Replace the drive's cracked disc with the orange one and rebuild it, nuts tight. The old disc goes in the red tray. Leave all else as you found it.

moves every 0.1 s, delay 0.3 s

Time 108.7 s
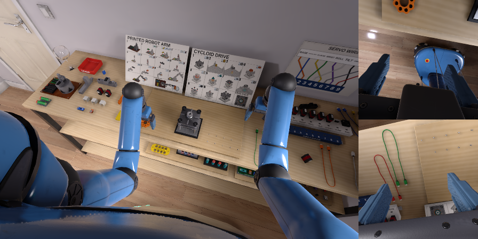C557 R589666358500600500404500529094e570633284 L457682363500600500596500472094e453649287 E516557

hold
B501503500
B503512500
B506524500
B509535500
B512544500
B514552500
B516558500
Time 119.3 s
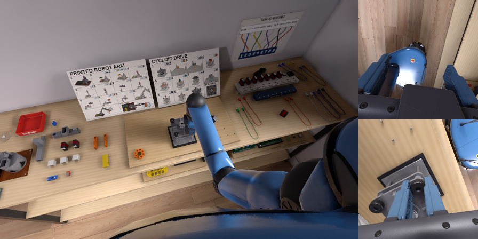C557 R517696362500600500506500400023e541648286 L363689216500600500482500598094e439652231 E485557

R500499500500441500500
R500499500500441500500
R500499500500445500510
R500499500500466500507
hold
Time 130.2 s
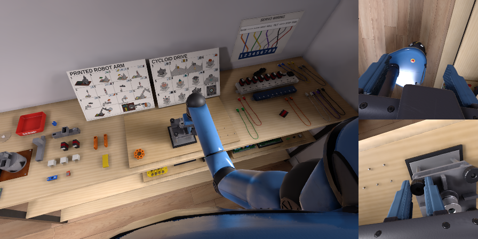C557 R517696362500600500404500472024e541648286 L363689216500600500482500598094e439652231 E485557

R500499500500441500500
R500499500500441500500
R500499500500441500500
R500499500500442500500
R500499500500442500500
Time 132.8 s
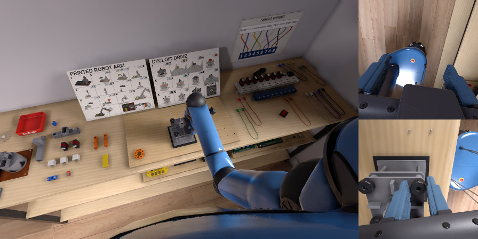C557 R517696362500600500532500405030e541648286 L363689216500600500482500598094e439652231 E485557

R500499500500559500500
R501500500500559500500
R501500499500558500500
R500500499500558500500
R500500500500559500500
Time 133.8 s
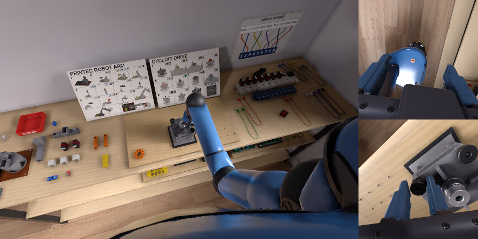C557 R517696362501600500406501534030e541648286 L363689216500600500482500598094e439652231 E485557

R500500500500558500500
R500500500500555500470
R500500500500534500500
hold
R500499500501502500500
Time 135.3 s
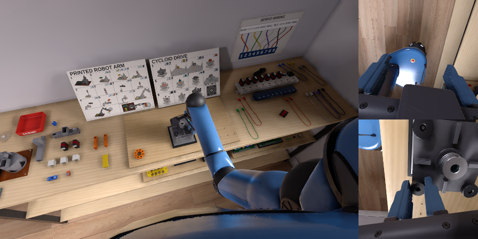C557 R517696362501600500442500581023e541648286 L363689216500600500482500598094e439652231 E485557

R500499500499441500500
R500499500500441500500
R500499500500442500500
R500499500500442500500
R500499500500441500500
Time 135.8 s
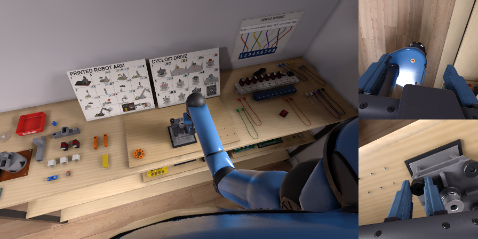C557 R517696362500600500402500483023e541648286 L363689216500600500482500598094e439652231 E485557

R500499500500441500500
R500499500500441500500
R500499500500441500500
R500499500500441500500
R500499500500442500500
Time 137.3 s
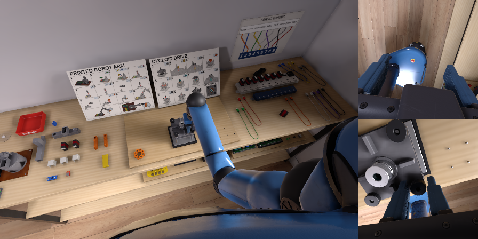C557 R517695362500600500599500514033e541648286 L363689216500600500482500598094e439652231 E485557

hold
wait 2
R500500499500525500500
R500500499500550500500
R500500500500558500500
R500499500500558500500
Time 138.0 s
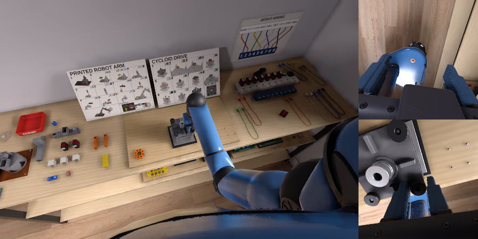C557 R517695362500600500600500509030e541648287 L363689216500600500482500598094e439652231 E485557

R500499500500558500500
R500500500500559500500
R500500500500559500500
R500500500500558500500
R500500500500558500500
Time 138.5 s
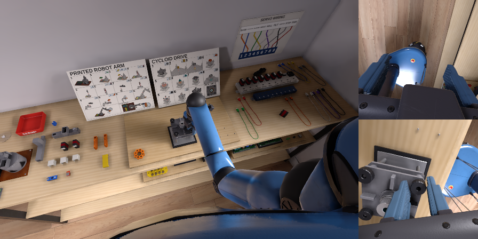C557 R517695362500600500553500415030e541648286 L363689216500600500482500598094e439652231 E485557

R500500500500559500500
R500500500500559500500
R500499500500558500500
R500499500500558500500
R500500500500559500500
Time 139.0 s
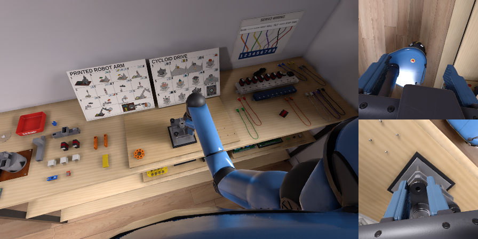C557 R517696362500600500446500416030e541648286 L363689216500600500482500598094e439652231 E485557

R500500499500559500500
R500500500500558500500
R501500500500558500500
R501499500500559500500
R500499500500559500500
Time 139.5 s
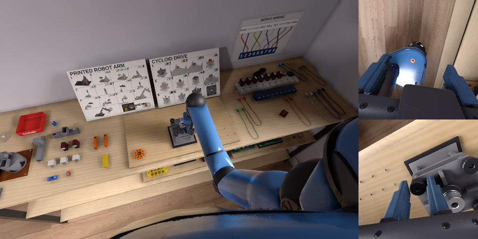C557 R517695362500600500401500511030e541648286 L363689216500600500482500598094e439652231 E485557

R500500500501558500500
R500500500501558500500
R500500499500559500500
R500500500500559500500
R500500500500558500500
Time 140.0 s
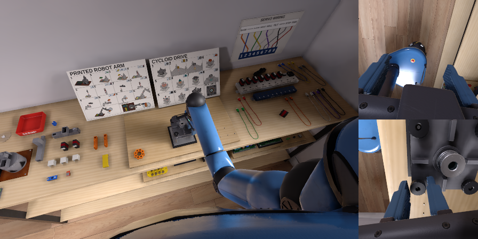C557 R517696362501600500467500594030e541648287 L363689216500600500482500598094e439652231 E485557

R500499500501559500500
R500499500501554500470
R500500500500534500500
hold
hold
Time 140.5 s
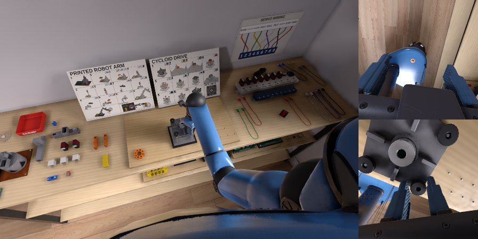C557 R517695362500600500570500571030e541648286 L363689216500600500482500598094e439652231 E485557

hold
hold
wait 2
R500500500500475500500
R500500500500451500500
R500500500500443500500
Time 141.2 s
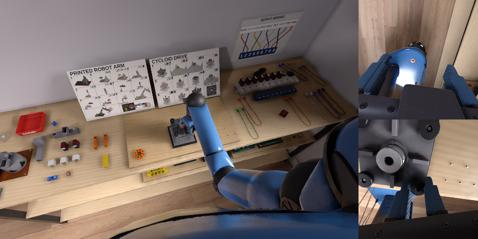C557 R517695362500600500583500557023e541648287 L363689216500600500482500598094e439652231 E485557

R500500500500441500500 L500500500
R500500500500441500500
R500500500500442500500
R500500500500442500500
R500500500500441500500
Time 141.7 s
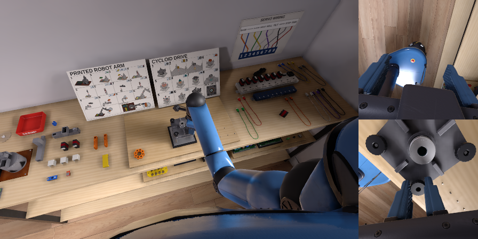C557 R517695362500600500515500599023e541648287 L363689216500600500482500598094e439652231 E485557

R500500500499441500500
R500500500499442500500
R500500500500442500500
R500500500500441500500
R500500500500441500500
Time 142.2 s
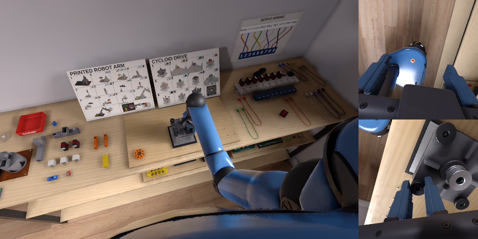C557 R517695362500600500418500557023e541648287 L363689216500600500482500598094e439652231 E485557

R500500500500441500500
R500500500500442500500
R500500500500441500500
R500500500500441500500
R500500500500441500500
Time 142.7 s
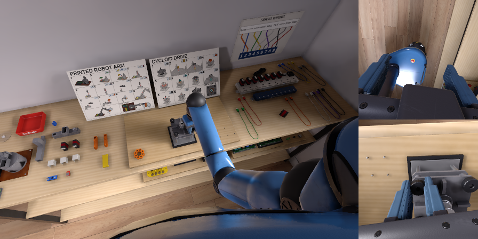C557 R517695362500600500413500451023e541648286 L363689216500600500482500598094e439652231 E485557

R500500500500441499500
R500500500500442499500
R500500500500442500500
R500500500500442500500
R500500500500441500500
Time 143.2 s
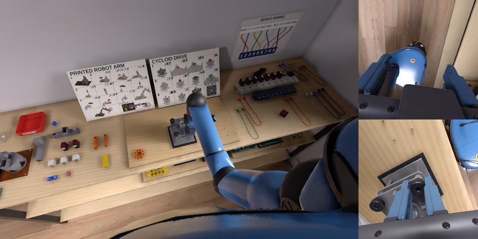C557 R517695362500600500507500400023e541648286 L363689216500600500482500598094e439652231 E485557

R500500500500441500500
R500500500500441500500
R500499500500446500500
R500498499500466500500
R500496500
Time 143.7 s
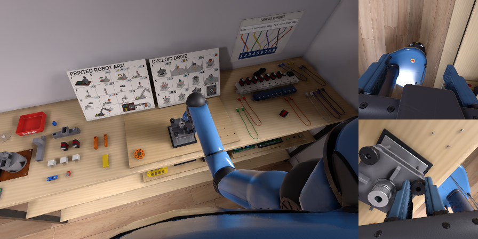C557 R517695362500600500593500462023e541648286 L363689216500600500482500598094e439652231 E485557

R500497500
hold
hold
R500496500
R501492501500503500500
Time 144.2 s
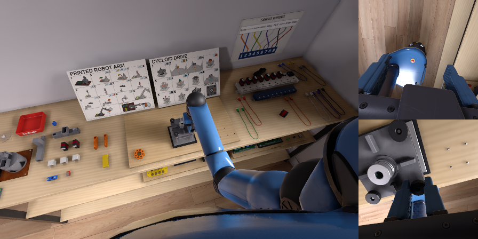C557 R517694362500600500599500514023e541648286 L363689216500600500482500598094e439652231 E485557

R505491505500522500500
R511492511500542500500
R515498515500551500500
R516505517500552500500
R516511517500551500500
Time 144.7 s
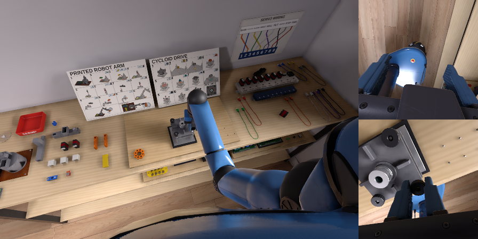C557 R519691364500600500600500490023e541647288 L363689216500600500482500598094e439652231 E485557

R515513516500552500500
R513516513500552499500
R512518512501552499500
R512519512501552500500
R512519512500552500500
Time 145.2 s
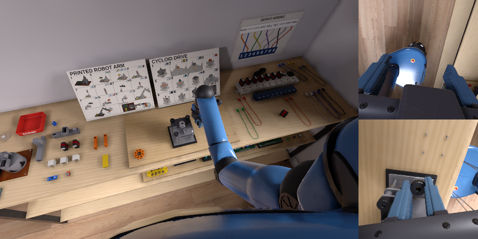C557 R527696372500600499546499411023e542645294 L363689216500600500482500598094e439652231 E485557

R512519512500552500500
R512519511501552500500
R511519511501552500500
R510520510500552500500
R508519508500552500500
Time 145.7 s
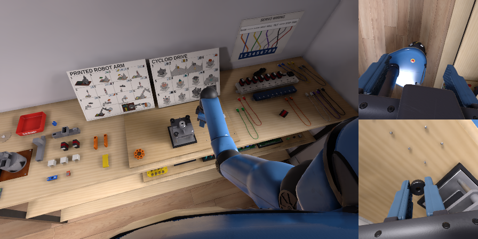C557 R534707379500600499451500413023e544643300 L363689216500600500482500598094e439652231 E485557

R505517505501548499500
R502515502501530499500
R500512500500510500500
R500507500
hold
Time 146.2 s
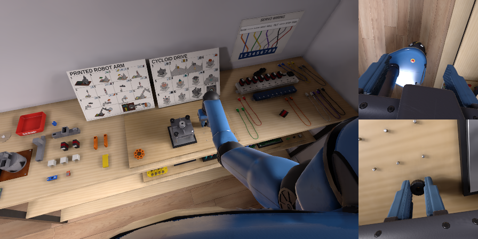C557 R538717383501600500401501488023e545639306 L363689216500600500482500598094e439652231 E485557

hold
R500500499500500500513
hold
hold
hold
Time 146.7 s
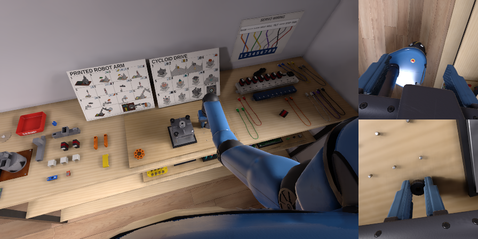C557 R538720384500600500400500491023e545638307 L363689216500600500482500598094e439652231 E485557

hold
hold
R500498500
R500493501
R499485500500504500500
R492472499500524500500
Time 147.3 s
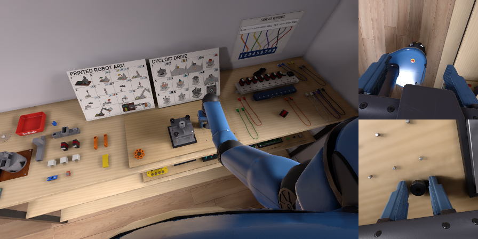C557 R538720383500600500400500491036e545639307 L363689216500600500482500598094e439652231 E485557

R483462497500544500500
R478458496500553500500
R475458496500555500500
R471462496500554500500
R468467496500553500500
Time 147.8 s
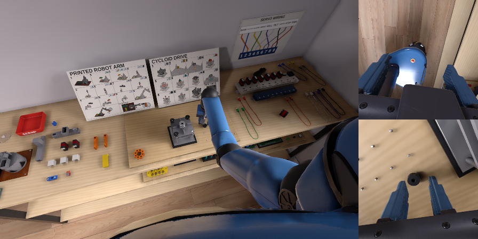C557 R534708383500600500403500526036e544640304 L363689216500600500482500598094e439652231 E485557

R464477495500551500500
R459486494500550501500
R456493494500550501500
R456496494500550500500
R459502494500550500500
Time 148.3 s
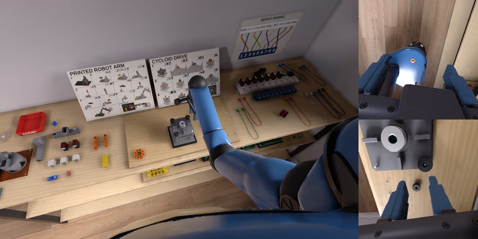C557 R518689381501600500471500596036e537640304 L363689216500600500482500598094e439652231 E485557

R463509495500551501500
R473512496500542501500
R487506498500522500500
hold
hold
